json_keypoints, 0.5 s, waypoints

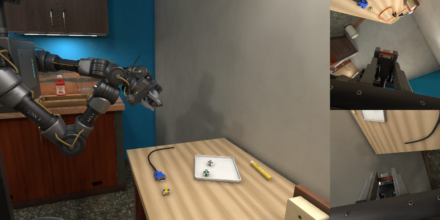R 638 -207 223, 75 11 -65, -65 24 -72, 30. L 635 -176 236, -18 -97 -15, 65 -23 72, 33. Camera 407 -1095 440, 29 92 -25, 96 -30 0
{"right": {"points": [547.4, -220.2, 301.4, 653.9, -213.1, 241.3, 621.3, -201.0, 205.6]}, "left": {"points": [656.9, -59.7, 254.6, 652.1, -182.4, 255.6, 617.8, -170.1, 217.4]}}

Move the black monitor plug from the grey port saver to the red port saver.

{"right": {"points": [543.3, -217.0, 306.1, 640.6, -203.6, 236.4, 627.5, -198.9, 222.0]}, "left": {"points": [651.7, -56.0, 260.8, 638.3, -175.1, 248.7, 625.2, -170.4, 234.3]}}
